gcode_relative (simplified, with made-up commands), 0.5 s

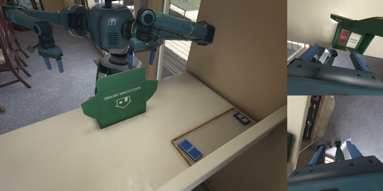R 355 -174 142, 9 2 -100, -3 -100 -3, 70. L 288 287 236, 7 -5 -100, 78 -62 9, 102. Base. Camera 930 511 646, -71 -23 -66, -33 94 3

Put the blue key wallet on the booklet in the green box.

T2 G91 G1 X43.6 Y114.4 Z21.3 A0.4 B1.5 C29.2 S106.6
